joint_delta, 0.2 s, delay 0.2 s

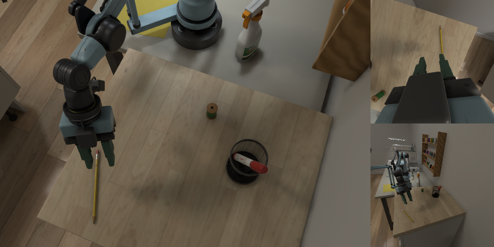R joints 54 24 103 17 69 -40, 360 -388 103, 44 -13 -89, -29 -96 0, 36. Camera 624 -294 809, -35 14 -93, 40 92 -1

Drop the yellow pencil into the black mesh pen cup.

R517575562475511527500
